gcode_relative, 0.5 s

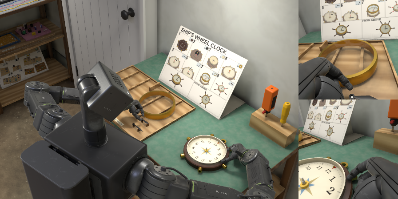R 570 -193 833, -13 66 -74, 98 20 1, 41, tips 17 3 104, 15 75 106, 5 37 61, -8 34 54, -18 33 49. L 538 227 843, 16 -51 -85, -95 -30 0, 10, tips 13 -23 105, 13 -55 106, 5 -36 63, -8 -34 56, -18 -33 50. Base. Camera -530 -652 2054, 61 48 -63, 61 -79 -1

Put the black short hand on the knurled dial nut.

T1 G91 G1 X0.0 Y0.0 Z0.0 A0.0 B0.0 C0.0 S38.3
T2 G91 G1 X2.1 Y0.8 Z-13.9 A0.0 B0.0 C0.2 S9.8
